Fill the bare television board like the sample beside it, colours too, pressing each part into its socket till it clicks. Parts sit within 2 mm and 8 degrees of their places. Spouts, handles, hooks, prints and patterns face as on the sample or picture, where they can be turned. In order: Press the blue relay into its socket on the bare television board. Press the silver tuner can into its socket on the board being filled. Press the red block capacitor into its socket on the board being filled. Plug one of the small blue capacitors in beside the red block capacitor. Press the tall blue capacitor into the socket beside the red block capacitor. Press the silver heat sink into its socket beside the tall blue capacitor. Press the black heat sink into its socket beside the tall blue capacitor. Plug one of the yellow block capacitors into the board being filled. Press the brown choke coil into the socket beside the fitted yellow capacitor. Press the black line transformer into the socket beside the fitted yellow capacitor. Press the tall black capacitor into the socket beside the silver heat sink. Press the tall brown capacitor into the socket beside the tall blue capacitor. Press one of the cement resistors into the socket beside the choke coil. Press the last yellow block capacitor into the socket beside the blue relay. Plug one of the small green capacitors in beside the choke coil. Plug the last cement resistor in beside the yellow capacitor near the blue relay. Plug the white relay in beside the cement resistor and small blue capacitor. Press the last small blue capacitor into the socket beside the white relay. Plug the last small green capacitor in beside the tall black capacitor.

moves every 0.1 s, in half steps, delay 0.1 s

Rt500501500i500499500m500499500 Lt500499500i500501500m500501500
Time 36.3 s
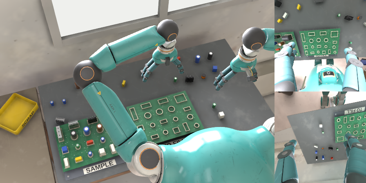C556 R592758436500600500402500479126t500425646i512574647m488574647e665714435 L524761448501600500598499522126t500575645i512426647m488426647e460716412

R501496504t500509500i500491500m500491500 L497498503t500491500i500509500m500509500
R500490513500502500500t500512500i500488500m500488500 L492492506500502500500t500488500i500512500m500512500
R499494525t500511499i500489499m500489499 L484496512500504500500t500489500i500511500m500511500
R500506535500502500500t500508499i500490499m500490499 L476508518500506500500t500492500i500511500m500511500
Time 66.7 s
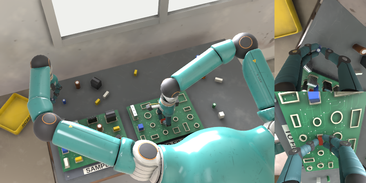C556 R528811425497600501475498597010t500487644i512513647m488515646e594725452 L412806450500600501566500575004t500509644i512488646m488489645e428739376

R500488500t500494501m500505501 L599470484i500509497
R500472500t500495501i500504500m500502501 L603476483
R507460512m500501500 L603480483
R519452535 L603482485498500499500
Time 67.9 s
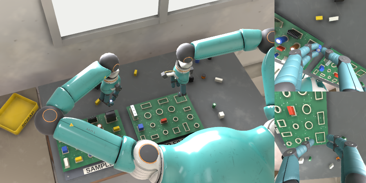C556 R545795458498600500473499596032t500475645i512524647m488524647e621724456 L479795440498600499566502575004t500509644i512488646m488489645e432733385

R546496589 L605498485i500507497m500504499e534488567
R546500589500498500500 L605500484498498499500t500494498e541488571
R546502589 L605502484e547488573
R544504589501498498500 L605502485498500499500
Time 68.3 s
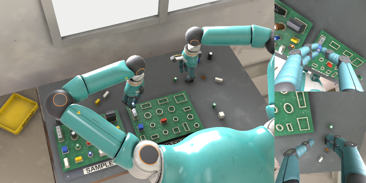C556 R555795478498600500471500596032t500475645i512524647m488524647e627727457 L502794436497600498565503576004t500510645i512488646m488489646e441731400

R544504590 L605504485
R544510589501498498500 L603510485t500494498
R545514587 L601516484t500495498i500506498m500503499
R545520587502496501500 L598522486500500500500e585496565
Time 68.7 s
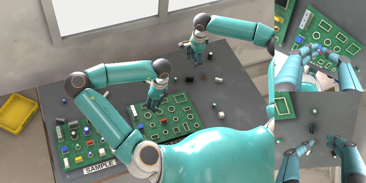C556 R564796497499600500470500595032t500475645i512524647m488524647e628732459 L525796433497600497565504576004t500510645i512488646m488489646e456730417

R540526577 L583530487t500496498i500504498m500502499
R529534555501498498500 L557536492
R514534529 L531534495498500499500t500497499
R503524511501498498500 L511526499t500496499i500505498
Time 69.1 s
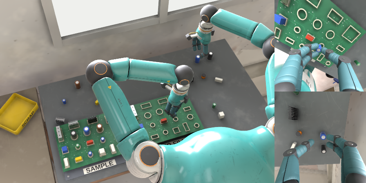C556 R572802512500600499468501595032t500475645i512524647m488524647e626739461 L540803431497600497565505576004t500510645i512488646m488489646e469732426

R501516502e500502500 L502518501t500494498i500507498m500504499
R500508500e500496500 L500508500
L500502500i500506498
Lt500496498i500505498m500503499
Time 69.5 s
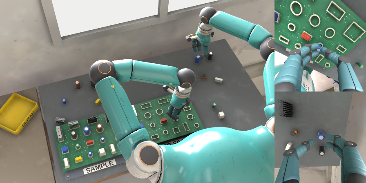C556 R572805513500600500467500595032t500475645i512524647m488524647e625739461 L541806430497600496565505576004t500510645i512488646m488489646e470733427

Lt500497499i500504499m500502500
L500500500i500503499m500501500
Lt500498499
Li500503499m500500499
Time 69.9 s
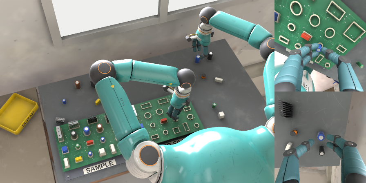C556 R572805513500600500467500595032t500475645i512524647m488524647e625739461 L541806431497600496565505576005t500510645i512488646m488489646e469733427

Lt500499499i500502499
L502500499t500499500
Lt500497499i500503499m500501500
Lt500494498i500505498m500503499
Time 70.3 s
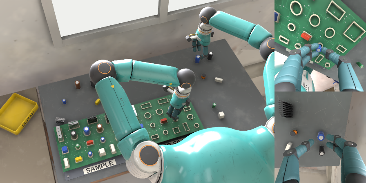C556 R572805513500600500467500595032t500475645i512524647m488524647e625739461 L541806430497600496565505575006t500511645i512488646m488489646e470733427

Li500506498m500504499
hold
R500502500 Lt500496498i500504498m500502499
R500506500 L501504498502500499500t500497499i500503499
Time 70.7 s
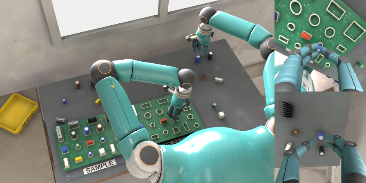C556 R572805513500600500467500595032t500475645i512524647m488524647e625739461 L541806430497600496565505575004t500510645i512488646m488489646e470733427

R500512500 L502508499505500497500m500501500
R500518500 L502510499505500497500i500504499
R499522502t500504500i500495500m500495500 L501512498505500497500
R498522501t500505500 L501514498t500497499i500503499
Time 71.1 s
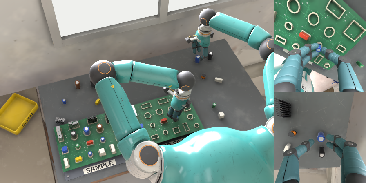C556 R572809513500600500467500595030t500476645i512523647m488523647e625741461 L542808430499600500565501576005t500510645i512488646m488488646e469734427

R498518499t500505500i500495500m500495500 L500512500t500498499i500502499
R500512500t500505500i500495500m500495500 L500508500t500499500i500501500m500501500
R502508501t500505500i500495500m500495500 L500506500t500501500i500499500m500499500
Rt500505500i500495500m500495500 Lt500502500i500498500m500497500
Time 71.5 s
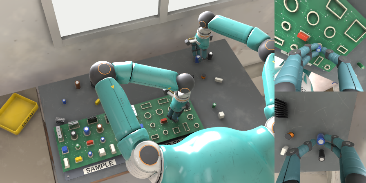C556 R572812513500600500467500595018t500482645i512517647m488517647e625742461 L542810430499600500565500576006t500511646i512487646m488488646e469735427

Rt500499500i500498500m500497500 Lt500503500i500496500m500496500
Rt500505498i500496498m500496498 L499500498t500504500i500495500m500495500
Rt500511496i500492497m500492497 L499498498t500506500i500495500
Rt500515494i500490496m500490496 L498490499i500498500
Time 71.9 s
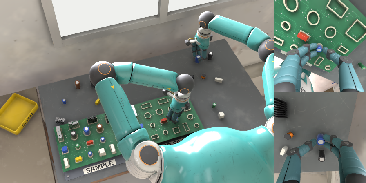C556 R572812513500600500467500595015t500483645i512515646m488515647e625742461 L542810430499600500565501576015t500516646i512482646m488484646e469735427

L500482500
Rt500514494i500489496m500489496 L500478500i500501500
L499478498
L494486492500494500500
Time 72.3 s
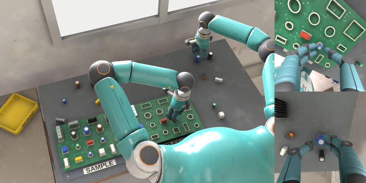C556 R572812513500600500467500595014t500484645i512515646m488515647e625742461 L542806430499600500565500576019t500518646i512482646m488483646e468733426

L488496486500488500500
L486504483501486498500
L488508484499488498500
L492514491
